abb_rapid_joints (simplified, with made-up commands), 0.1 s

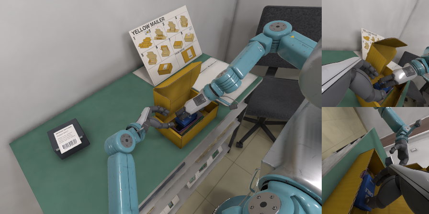R joints 107 31 -104 122 44 -50 30, 498 -8 860, 42 -7 -91, 29 96 5, 45, tips 15 17 125, 21 77 125, 4 77 125. L joints 54 48 -36 105 107 -56 25, 502 104 932, -40 -79 -47, -89 46 0, 44, tips 15 -16 124, 21 -74 125, 4 -77 125. Torso joints 190. Base. Camera 179 416 1471, 52 -45 -73, -70 -71 -6
T_ROB_R: MoveAbsJ [107.3,30.7,-104.0,121.9,44.0,-50.4,29.8], v10, fine, tool0;
T_ROB_R: g_MoveTo 45.3;
T_ROB_R: Set_thumb [15.3,16.9,124.6];
T_ROB_R: Set_index [21.4,77.1,125.2];
T_ROB_R: Set_middle [3.9,77.1,124.9];
T_ROB_L: MoveAbsJ [53.8,47.8,-36.2,104.8,107.5,-55.6,25.0], v10, fine, tool0;
T_ROB_L: g_MoveTo 43.8;
T_ROB_L: Set_thumb [15.2,-16.5,124.1];
T_ROB_L: Set_index [21.3,-73.9,125.2];
T_ROB_L: Set_middle [4.0,-76.8,125.3];
Set_torso [190.2];
Set_base [0.0,0.0,0.0];

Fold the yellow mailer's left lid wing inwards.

T_ROB_R: MoveAbsJ [106.0,31.0,-104.2,121.8,42.6,-49.7,30.5], v60, fine, tool0;
T_ROB_R: g_MoveTo 46.1;
T_ROB_R: Set_thumb [26.1,16.5,125.0];
T_ROB_R: Set_index [21.4,76.3,125.0];
T_ROB_R: Set_middle [3.9,77.0,125.4];
T_ROB_L: MoveAbsJ [53.1,49.0,-34.6,103.4,109.8,-57.3,22.5], v80, fine, tool0;
T_ROB_L: g_MoveTo 44.1;
T_ROB_L: Set_thumb [15.2,-17.1,123.9];
T_ROB_L: Set_index [21.2,-74.9,125.4];
T_ROB_L: Set_middle [4.1,-76.7,125.6];
Set_base [0.0,-0.1,0.0];
